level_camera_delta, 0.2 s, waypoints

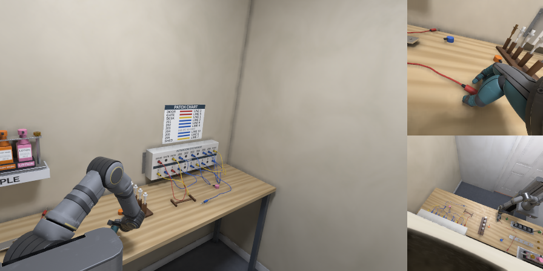R -341 763 895, -48 87 -14, -28 0 96, 22, tips 13 15 105, 13 63 106, 6 37 62. Base. Camera 777, 3 26 96, 99 -11 0

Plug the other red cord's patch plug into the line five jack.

R500484500500500500495t500504500i500496500m500500500 B500500500
